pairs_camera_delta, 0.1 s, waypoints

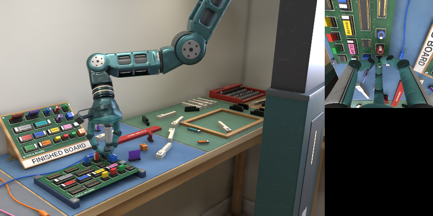R -163 123 1075, -2 95 30, -33 -29 90, 7, tips 0 -10 151, 11 7 152, -11 6 152. Base. Camera 469, 2 -96 -28

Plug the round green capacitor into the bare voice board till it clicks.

position x=+2 y=+7 z=+2 rotation rx=+0.2 ry=+0.3 rz=+0.0 grip=+13 thumb thumb_x=+0 thumb_y=+22 thumb_z=-14 index index_x=-31 index_y=-16 index_z=-24 middle middle_x=+32 middle_y=-16 middle_z=-26 | base forward=+0 left=+0 turn_left=+0.0
